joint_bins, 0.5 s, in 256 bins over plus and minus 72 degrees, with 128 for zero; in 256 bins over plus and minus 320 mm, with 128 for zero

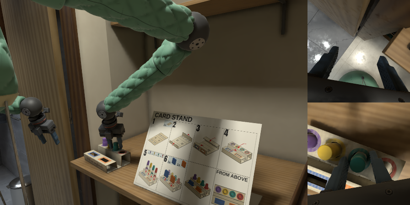R joints 80 15 -125 105 44 -54 87, 616 92 75, 29 15 -95, 44 -90 -1, 39. L joints -13 62 -33 135 15 -77 81, 424 360 109, 35 14 -93, 38 -92 0, 71. Torso joints 925. Base. Camera -34 -711 464, 75 63 -18, 63 -77 -6

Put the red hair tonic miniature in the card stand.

135 132 132 135 135 122 133 90 128 128 128 128 128 128 128 165 128 128 128 128
